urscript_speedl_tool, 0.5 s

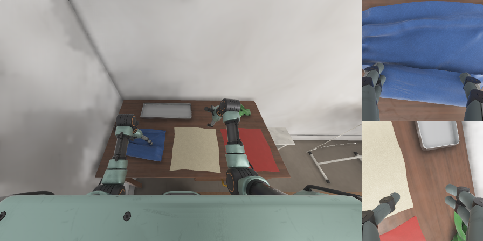R 198 635 465, -15 91 37, 22 -34 92, 79, tips 0 -49 146, 12 47 147, -12 47 147. L -254 712 328, 0 100 0, 100 0 -8, 126, tips 0 75 145, 12 -75 147, -12 -74 147. Base. Head 0 55. Camera 1560, 1 82 57, 100 -2 0

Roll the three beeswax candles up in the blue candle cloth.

speedl(in_tool([0.001, 0.000, -0.002, 0.00, 0.00, 0.00]), a=5) # right
rq_move(94) # right
set_thumb([0.000, 0.000, 0.000]) # right
set_index([0.000, 0.000, 0.000]) # right
set_middle([0.000, 0.000, 0.000]) # right
speedl(in_tool([-0.027, 0.006, -0.031, 0.16, -0.01, -0.14]), a=5) # left
rq_move(0) # left
set_thumb([0.000, 0.000, 0.000]) # left
set_index([0.000, 0.000, 0.000]) # left
set_middle([0.000, 0.000, 0.000]) # left
set_base([0.000, 0.000, 0.000])
set_head([0.00, 0.00])
